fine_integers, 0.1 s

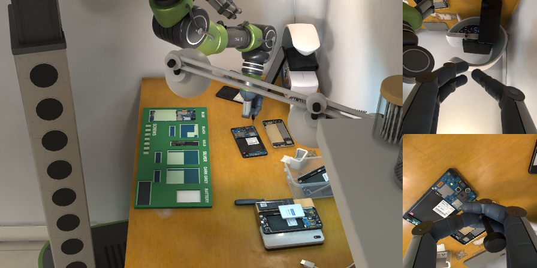R 440 -17 53, 10 7 -99, 63 77 12, 0, tips 0 4 125, 12 -2 128, -12 3 128. L 438 165 302, 71 -29 -64, 35 94 -4, 4, tips 0 11 146, 12 -10 147, -12 -10 147. Base. Camera -116 -1398 1054, 23 78 -58, 96 -28 0
43960,-1661,5322,10354,28888,1577,0,0,415,12486,1151,-189,12826,-1152,302,12783,43848,16539,30226,3872,22399,-2320,417,0,1095,14570,1152,-1031,14667,-1151,-1032,14651,0,0,0

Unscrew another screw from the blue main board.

43462,-885,5361,19182,23709,1106,0,0,1791,11214,1151,-1585,11852,-1152,-852,12021,43865,16537,30220,3876,22400,-2316,455,0,1171,14620,1152,-1081,14656,-1152,-1044,14647,-8,0,0
